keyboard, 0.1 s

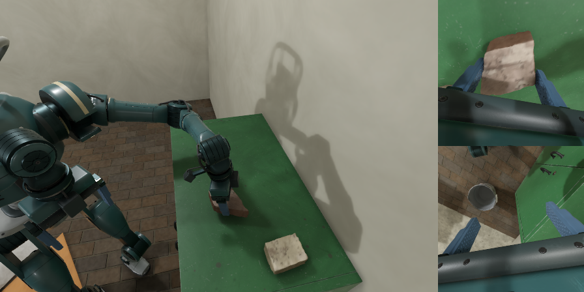R -293 443 236, 0 100 0, 55 0 83, 110. L 26 571 375, 18 98 0, 14 -2 99, 80. Camera 624, 0 68 73, 100 0 0

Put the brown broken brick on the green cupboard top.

L> a2 f7 x10
